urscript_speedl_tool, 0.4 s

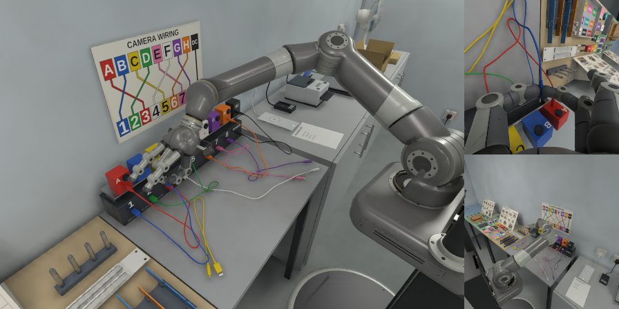R -189 544 585, -40 75 -52, -45 -66 -60, 2, tips 0 -15 158, 30 95 176, 0 10 161, -30 95 176. Base. Camera 1558, 0 60 80, 100 -1 0

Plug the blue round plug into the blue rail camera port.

speedl(in_tool([-0.095, -0.029, 0.025, -0.09, 0.04, -0.02]), a=5)
rq_move(255)
set_thumb([0.000, -0.005, 0.004])
set_index([0.000, -0.009, 0.004])
set_middle([0.000, 0.010, 0.008])
set_ring([0.000, -0.006, 0.001])
set_base([0.000, 0.000, 0.000])
